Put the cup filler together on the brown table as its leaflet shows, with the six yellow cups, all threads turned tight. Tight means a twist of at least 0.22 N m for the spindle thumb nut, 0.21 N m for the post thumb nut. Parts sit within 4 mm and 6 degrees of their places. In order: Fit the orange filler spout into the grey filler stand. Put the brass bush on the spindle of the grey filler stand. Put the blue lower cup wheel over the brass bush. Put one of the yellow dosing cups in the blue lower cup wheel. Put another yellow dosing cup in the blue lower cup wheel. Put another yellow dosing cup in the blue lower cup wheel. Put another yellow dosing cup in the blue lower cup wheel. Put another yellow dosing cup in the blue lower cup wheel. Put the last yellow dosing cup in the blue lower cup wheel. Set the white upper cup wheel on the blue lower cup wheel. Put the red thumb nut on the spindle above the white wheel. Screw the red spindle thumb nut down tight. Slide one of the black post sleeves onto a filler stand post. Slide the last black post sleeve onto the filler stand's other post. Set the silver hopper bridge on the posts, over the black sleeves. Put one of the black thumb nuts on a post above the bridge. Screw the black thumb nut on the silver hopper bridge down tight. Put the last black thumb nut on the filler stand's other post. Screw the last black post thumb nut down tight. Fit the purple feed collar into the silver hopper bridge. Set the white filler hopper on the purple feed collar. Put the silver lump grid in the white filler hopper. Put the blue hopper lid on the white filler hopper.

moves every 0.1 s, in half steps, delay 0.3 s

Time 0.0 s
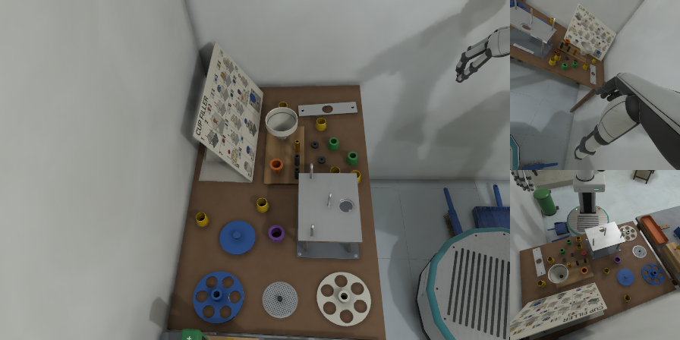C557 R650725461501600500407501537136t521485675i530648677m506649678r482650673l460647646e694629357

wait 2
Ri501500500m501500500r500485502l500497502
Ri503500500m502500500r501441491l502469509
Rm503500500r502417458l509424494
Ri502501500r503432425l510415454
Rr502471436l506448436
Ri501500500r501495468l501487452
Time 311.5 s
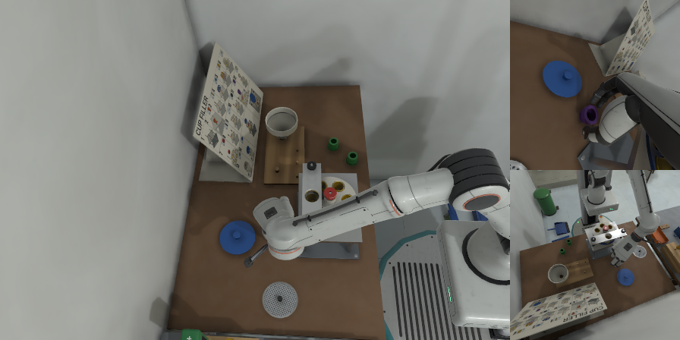C557 R485783376518598508458500591061t521526677i534608678m509608678r486557594l470556585e583669346

Rt500502500i500499500m500498500
Rt500506499i499497500m500496499r500500498l501500498
Rt500504500i500496500m500495500r500500501l501500500
Rt500503500i500496500m500495500r500500501
Rt500502500i500496500m500496500
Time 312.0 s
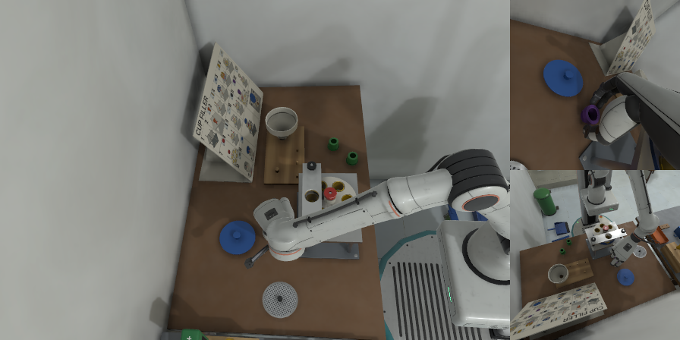C557 R485784376517598508457500590055t522529676i534606678m509605678r486557593l470556584e583669346

Rt500502500i500496500m500495500
Rt500498500i500496500m500501500
Rt500501500i500499500m500500499
Rt500507499i500499500m500498499r500500497l500500498
Rt501513498i499497499m500495499r500500496l500500496
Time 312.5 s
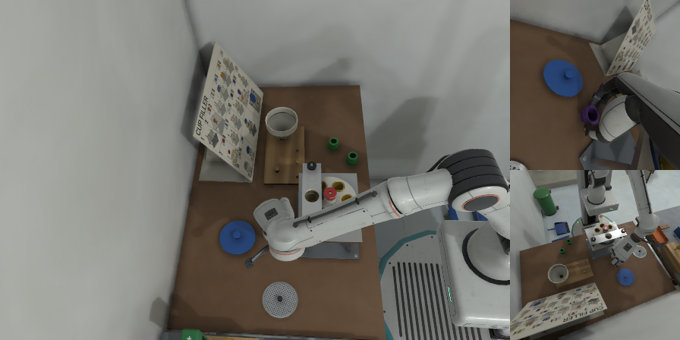C557 R485784376517598508457500591045t522533676i534600678m509599678r486557594l470556584e583669346

Ri499496499m500495499r500500496l501500496
Rt501511498i499494499m500493499r500500496l501501496
Rr500500496l501501496
Rr500501496
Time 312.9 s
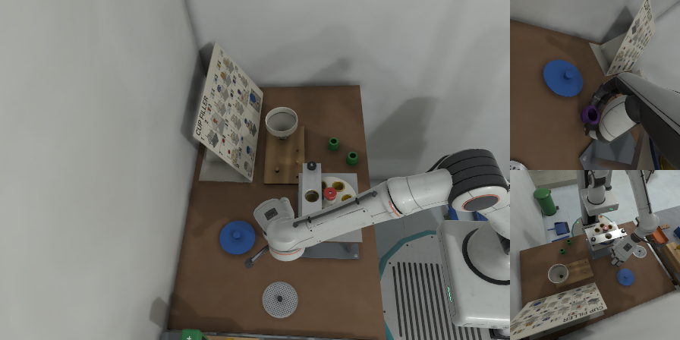C557 R485784376517598508457500591043t522534676i534600678m509599677r486557591l470556582e583669346

Rt500511498m500494498r500501496l500501497
R502496500500498500500
R502476500r499501496l500501497
R502452502500498500500
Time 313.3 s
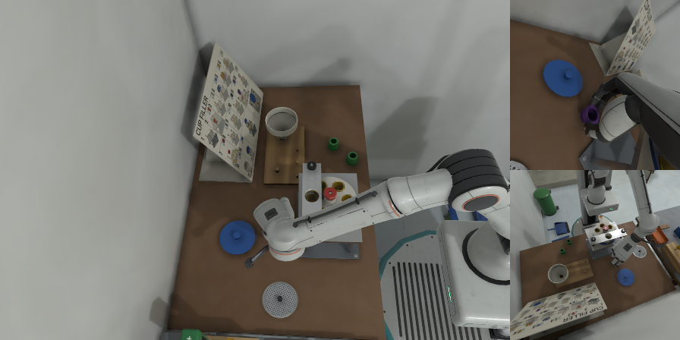C557 R485783376517598508457500591042t522535676i533599678m509598678r486557586l470557577e583669346

R502428502500494500500r499501497l500501498
R502414500500490500500
R504402500500484500500r500502498l500501499
R508400503500480500500
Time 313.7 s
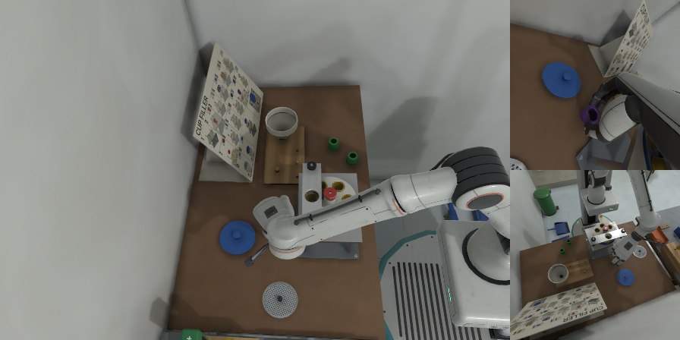C557 R485779376517598508456500590042t522534676i533599678m509598678r486558582l470558574e585667346

R512398503500480500500
R516400504500480500500
R523400508500478500500
R535408513500480500500
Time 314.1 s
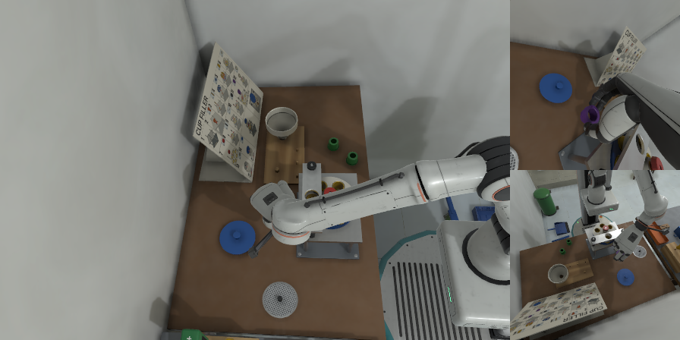C557 R486761376516598510448500585042t522534676i533599678m509598678r486560580l469559573e595660347

R556424520500480500500
R574444525498480500500
R583472530498482500500
R579496530500486498500
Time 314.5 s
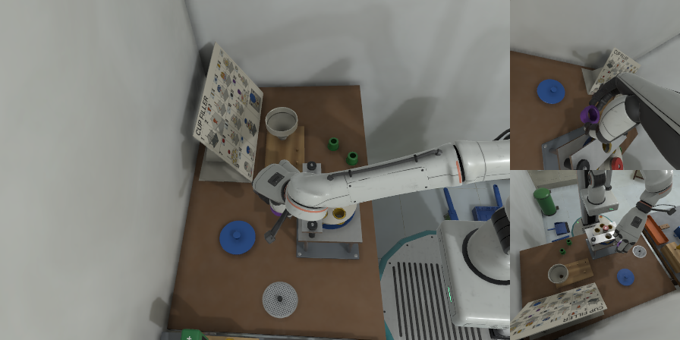C557 R491738378514598513434499575042t522534676i533599678m509598678r486560580l469559572e609654348

R564510522500490498500
R543512514
R523508508
hold
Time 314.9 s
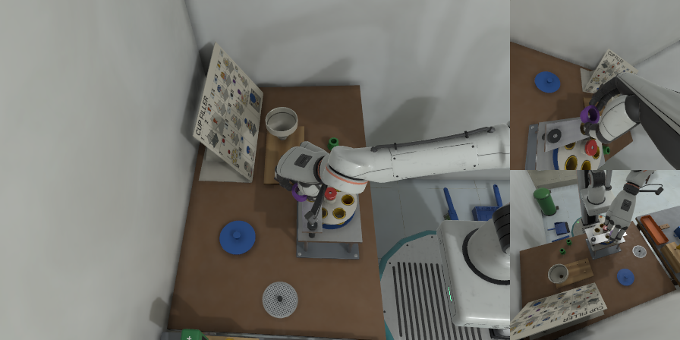C557 R508731384512598515424500565042t522534676i533599678m509598678r486560580l469559572e630649350

hold
hold
hold
hold
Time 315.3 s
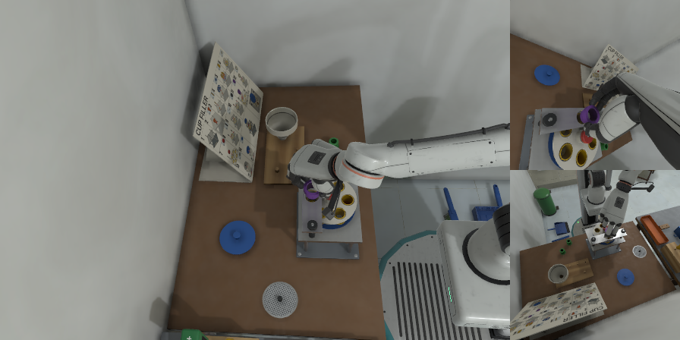C557 R514733385512598515423500563042t522534676i533599678m509598678r486560580l469559572e635649349

R500504500
R500508498498500500500
R502510498
R502510500
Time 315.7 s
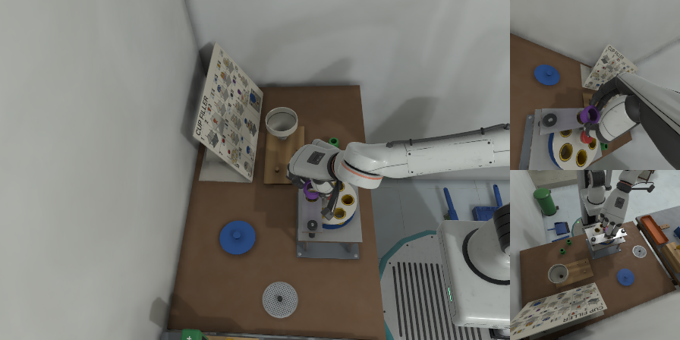C557 R513733385512598515423500564042t522534676i533599678m509598678r486560580l469559572e635649349

R502510500
R502506502
R502504504
R500504504
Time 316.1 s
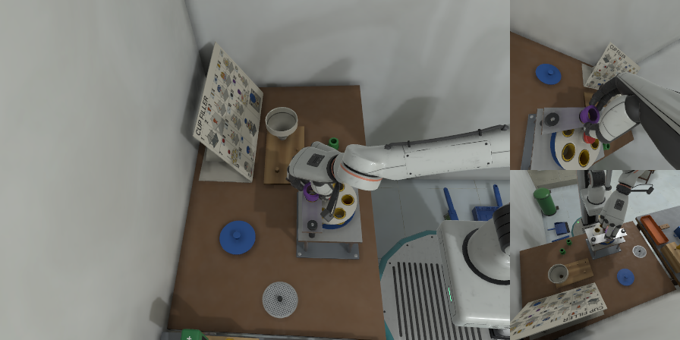C557 R513735385512598514423501564042t522534676i533599678m509598678r486560580l469559572e634649349

R500504504
R502504502
R502506500
R502508498
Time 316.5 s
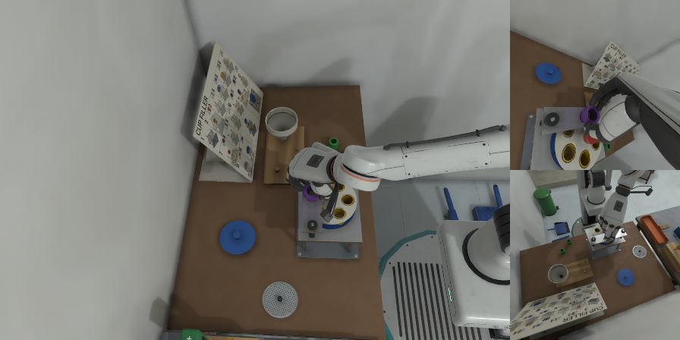C557 R513737386512598514423501564042t522534676i533599678m509598678r486560580l469559572e634649349

R502510500
R502510500
R502510500
R500508500
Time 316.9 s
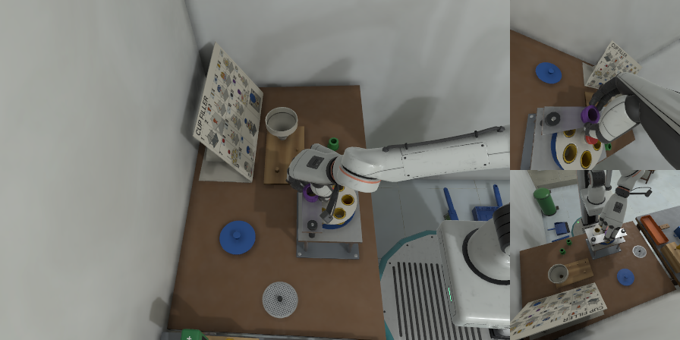C557 R513738386512598514423501563042t522534676i533599678m509598678r486560580l469559572e634649349

R500508500
hold
R502502500
R502502500
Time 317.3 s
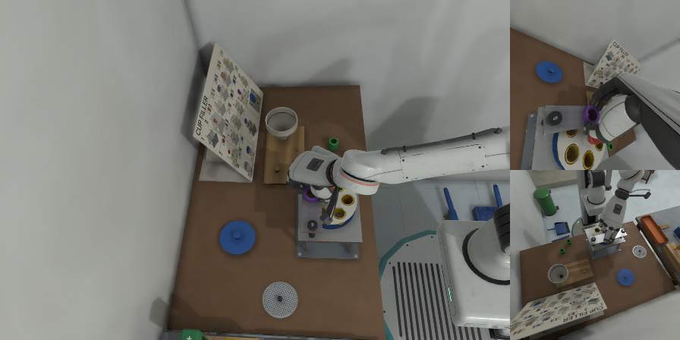C557 R513741386512598514423501563042t522534676i533599678m509598678r486560580l469559572e633649350

hold
R502502500
hold
hold
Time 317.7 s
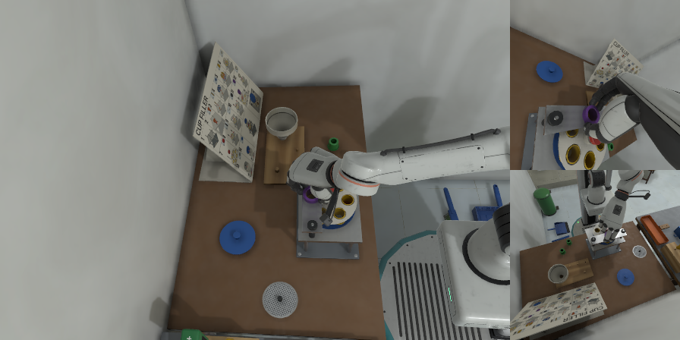C557 R513742386512598514423501563042t522534676i533599678m509597678r486560580l469559572e633649350

Rt500506499i500497499m500497499
Rt500499500i500499500m500499500
Ri500501500m500501500
Rt500499500i500502500m500502500
Rt500499500i500503500m500503500
Rt500498500i500503500m500504500
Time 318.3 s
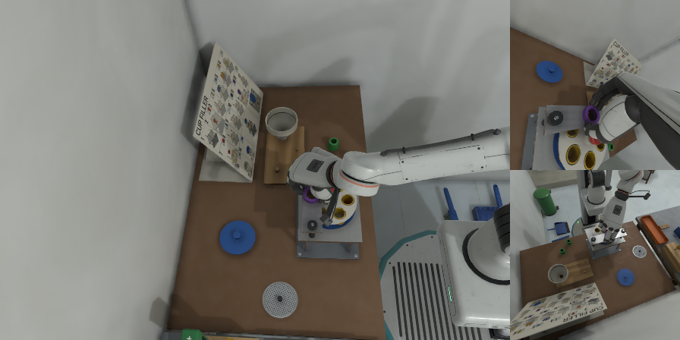C557 R513742386512598514423501563044t522533676i534599678m509598677r486560580l469559572e633649350

Rt500495500i500505500m500507501r500500504l501498503
Ri500503500m500508501r500498505l501496505
Rt500498500m500508501r500496506l501497508
Rt499499500m501506501r500498508l500500505
R502488502t499494500i500505500m501510501l501500503
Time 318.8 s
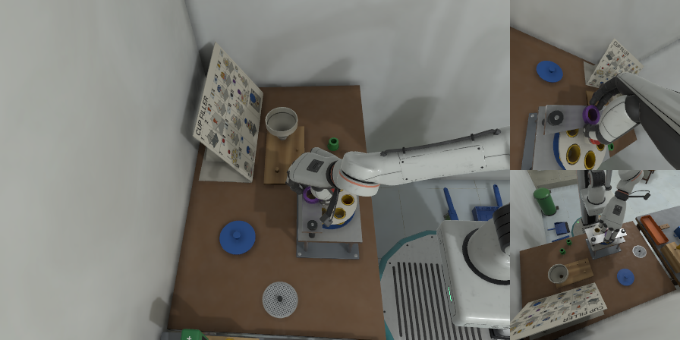C557 R513742386512598514423501563051t522530676i534603678m509601677r486560581l469559573e633649350

R502466504t499488500i500511500m501516501r500501505l501500502
R496450524498496500500t499481500i500515500m500515500r500500503l501499503
R488450557498492502500t499478499i500516500m499513500r500500503
R483466587496488502500t500483500i500517500m499512500l500500502
